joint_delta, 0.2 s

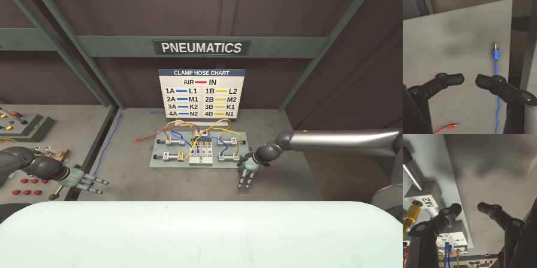R joints 75 58 -122 112 -36 -9 -43, 367 -213 81, -1 33 -94, -100 4 3, 24, tips 0 -22 145, 23 100 132, 0 19 146, -23 102 129. L joints 52 94 -95 100 -48 -5 -10, 283 580 109, -1 1 -100, 25 97 1, 15, tips 0 17 129, 23 -102 129, 0 -16 131, -23 -102 130. Torso joints 924. Base. Head 0 57. Camera 124 2 817, 54 0 -84, 0 -100 0

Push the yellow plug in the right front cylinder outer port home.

R535546511490468545482502t500499500i500504496m500502501r500501500 L500498500496499501499499t500500500i500501500m500500500r500501501 B500500500
